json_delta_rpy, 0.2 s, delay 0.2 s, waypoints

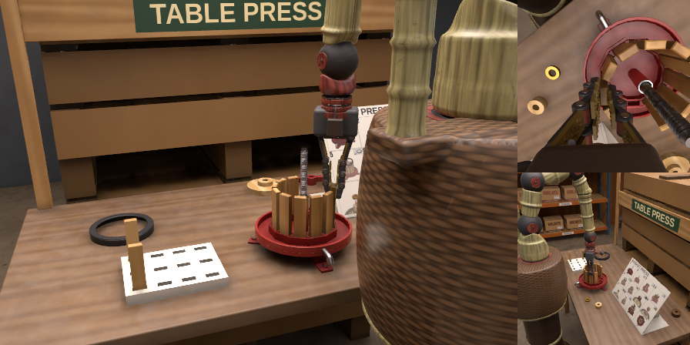R 391 47 151, 0 0 -100, 53 85 0, 10. Base. Camera -479 544 526, 89 -33 -32, -35 -94 -2

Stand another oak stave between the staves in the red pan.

{"arm": {"position": {"x": -0.3, "y": 0.3, "z": -6.6}, "rotation": {"roll": -0.2, "pitch": -0.3, "yaw": -0.7}, "grip": 0.00}, "base": {"forward": 0.5, "left": 0.4, "turn_left": 0.0}}
